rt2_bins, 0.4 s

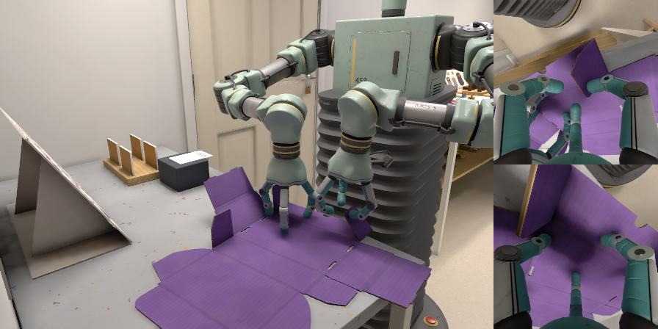R 496 -23 17, 0 2 -100, 0 100 2, 85, tips 0 -50 147, 44 26 146, -43 26 147. L 454 91 48, 0 -14 -99, 0 99 -14, 39, tips 0 27 134, 24 -14 133, -24 -14 133. Base. Camera 1122 420 416, -70 -63 -33, -66 75 -3

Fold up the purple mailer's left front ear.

0 128 128 128 128 128 128 107 128 128 128 128 127 128 128 127 127 128 122 104 128 128 128 182 128 130 128 128 128 128 128 128 128 128 128 128
